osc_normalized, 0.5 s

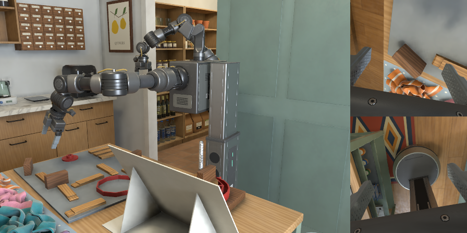R 454 -13 354, 0 0 -100, 0 -100 0, 110. L 420 712 156, 42 12 -90, -90 22 -38, 106. Base. Camera -797 1483 563, 54 -81 -22, -83 -56 0

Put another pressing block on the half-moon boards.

[0.000, 0.000, 0.000, 0.000, 0.000, 0.000, -1.00, 0.144, 0.215, -0.140, 0.471, 0.151, -0.270, -0.94, 0.000, 0.000, 0.000]
